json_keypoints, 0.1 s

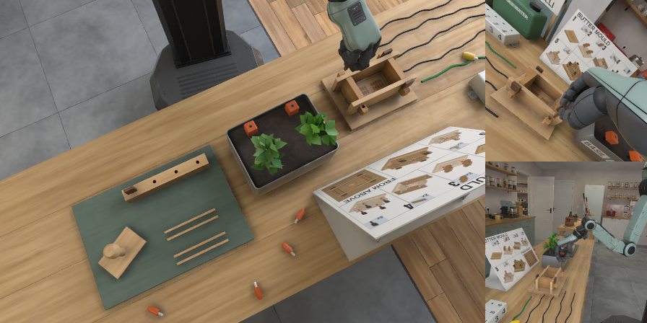R 503 349 145, 5 1 -100, 95 30 5, 3, tips 21 49 145, 28 72 149, 5 69 148, -13 48 80. Camera 916 -11 904, -28 4 -96, 26 96 -4
{"arm": {"points": [497.7, 347.7, 265.1, 492.4, 345.2, 144.7, 514.2, 352.1, 145.7], "thumb": [21.3, 48.6, 145.3], "index": [27.5, 71.7, 149.3], "middle": [5.1, 69.5, 147.6], "ring": [-13.4, 48.3, 80.0]}}

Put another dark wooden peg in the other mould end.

{"arm": {"points": [496.1, 346.8, 262.8, 494.1, 346.0, 142.4, 513.2, 352.0, 143.7], "thumb": [22.1, 57.1, 142.0], "index": [27.2, 65.5, 147.3], "middle": [5.3, 65.4, 145.8], "ring": [-13.4, 48.3, 80.1]}}
